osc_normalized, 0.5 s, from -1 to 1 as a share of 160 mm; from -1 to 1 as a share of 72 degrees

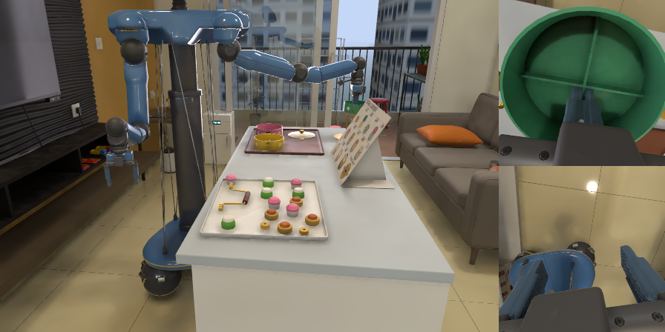R 452 -270 808, 5 0 -100, 0 -100 0, 94. L 69 880 988, 0 0 -100, 95 -30 0, 2. Base. Camera 1894 -10 1361, -93 16 -34, 18 98 -1

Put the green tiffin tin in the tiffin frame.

[0.000, 0.000, 0.000, 0.000, 0.000, 0.000, -1.00, -0.078, -0.209, -0.009, 0.034, -0.013, 0.000, 1.00, 0.000, 0.000, 0.000]
